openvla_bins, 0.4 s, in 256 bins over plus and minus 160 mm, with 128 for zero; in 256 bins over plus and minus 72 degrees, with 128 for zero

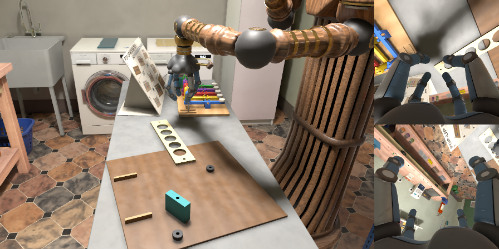R -200 -597 1123, -57 79 22, 26 43 -87, 195, tips 0 -110 179, 109 0 179, 0 109 179, -109 0 179. L -18 -124 1241, -3 88 47, 47 43 -77, 52, tips 0 36 179, 36 0 179, 0 -36 179, -36 0 179. Base. Camera 611, 3 -89 -46

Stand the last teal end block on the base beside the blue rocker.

128 128 127 128 128 128 255 128 128 128 128 128 128 128 128 128 128 128 128 127 175 47 128 138 133 69 128 128 128 128 128 128 128 128 128 128 128 128 128 128 128
